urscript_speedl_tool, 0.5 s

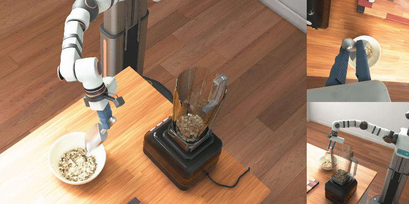R -44 1348 847, 27 90 -33, -33 -24 -91, 21. Camera 1661, 6 82 57, 100 -8 0

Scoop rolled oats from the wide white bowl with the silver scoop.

speedl(in_tool([-0.016, -0.009, 0.033, 0.01, 0.06, 0.05]), a=5)
rq_move(255)
